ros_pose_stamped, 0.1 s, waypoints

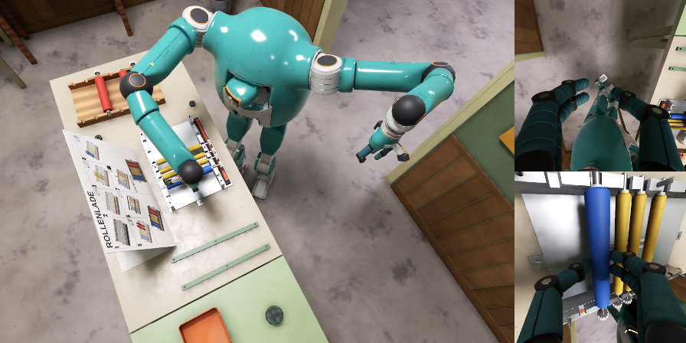R 456 -83 59, -24 -28 -93, -59 -71 37, 22, tips 0 -19 144, 12 20 146, -12 19 146. L 255 448 310, 1 0 -100, 76 -65 1, 32, tips 0 25 145, 12 -24 147, -12 -24 147. Base. Camera 809 260 1147, -40 -11 -91, -39 92 7
right_pose: {position: {x: 0.4556, y: -0.0826, z: 0.0588}, orientation: {x: 0.923, y: -0.334, z: -0.067, w: 0.178}}
right_gripper: {position: 0.0216}
right_thumb: {thumb_x: 0.0000, thumb_y: -0.0192, thumb_z: 0.1444}
right_index: {index_x: 0.0115, index_y: 0.0196, index_z: 0.1459}
right_middle: {middle_x: -0.0115, middle_y: 0.0194, middle_z: 0.1462}
left_pose: {position: {x: 0.2546, y: 0.4483, z: 0.3101}, orientation: {x: 0.908, y: 0.419, z: 0.002, w: 0.003}}
left_gripper: {position: 0.0316}
left_thumb: {thumb_x: 0.0000, thumb_y: 0.0249, thumb_z: 0.1453}
left_index: {index_x: 0.0115, index_y: -0.0239, index_z: 0.1469}
left_middle: {middle_x: -0.0115, middle_y: -0.0239, middle_z: 0.1469}
base: {forward: 0.0000, left: 0.0000, turn_left: 0.000}

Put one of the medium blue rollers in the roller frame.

right_pose: {position: {x: 0.4556, y: -0.0827, z: 0.0490}, orientation: {x: 0.923, y: -0.334, z: -0.067, w: 0.177}}
right_gripper: {position: 0.0071}
right_thumb: {thumb_x: 0.0000, thumb_y: -0.0006, thumb_z: 0.1360}
right_index: {index_x: 0.0115, index_y: 0.0051, index_z: 0.1404}
right_middle: {middle_x: -0.0115, middle_y: 0.0033, middle_z: 0.1403}
left_gripper: {position: 0.0308}
left_thumb: {thumb_x: 0.0000, thumb_y: 0.0247, thumb_z: 0.1455}
left_index: {index_x: 0.0115, index_y: -0.0235, index_z: 0.1470}
left_middle: {middle_x: -0.0115, middle_y: -0.0235, middle_z: 0.1470}
base: {forward: 0.0003, left: -0.0006, turn_left: 0.000}
